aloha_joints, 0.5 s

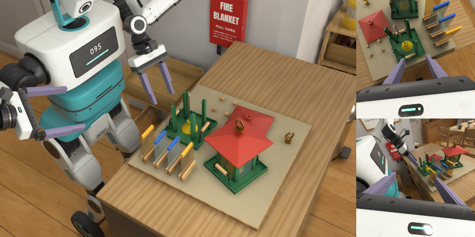R joints -7 54 56 137 -44 91 -3, 256 -216 1145, 23 88 -41, 86 -38 -33, 128. L joints 125 35 -102 142 -91 74 98, 342 87 1013, 42 -10 -90, -18 -98 2, 69. Torso joints 347. Base. Camera 1001 -635 1878, -45 54 -71, 80 60 -5
[2.187, 0.602, -1.776, 2.477, -1.589, 1.298, 1.708, 0.54, -0.120, 0.934, 0.974, 2.388, -0.774, 1.580, -0.053, 1.00, 0.347, 0.000, 0.000, 0.000]

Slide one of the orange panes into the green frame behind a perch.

[2.159, 0.687, -1.706, 2.409, -1.525, 1.183, 1.240, 0.43, -0.120, 0.935, 0.974, 2.388, -0.774, 1.580, -0.052, 1.00, 0.346, 0.000, 0.000, 0.000]
